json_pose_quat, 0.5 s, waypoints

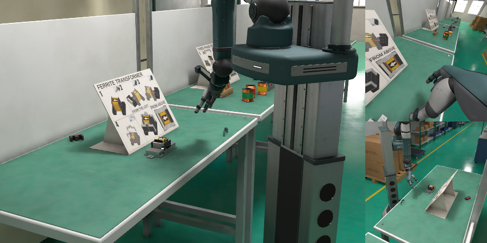R 71 -456 141, 48 -20 -86, -68 -70 -22, 54, tips 15 0 124, 15 94 126, 6 44 74. Base. Camera 807 1180 608, -36 -89 -28, -93 37 0
{"arm": {"position": [0.071, -0.456, 0.141], "rotation": [0.005, -0.881, 0.390, -0.268], "gripper": 0.054, "thumb": [0.015, 0.000, 0.124], "index": [0.015, 0.094, 0.126], "middle": [0.006, 0.044, 0.074]}, "base": [0.000, 0.000, 0.000]}

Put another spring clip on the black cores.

{"arm": {"rotation": [0.004, -0.881, 0.391, -0.267], "middle": [0.006, 0.043, 0.074]}, "base": [-0.128, -0.003, 0.046]}
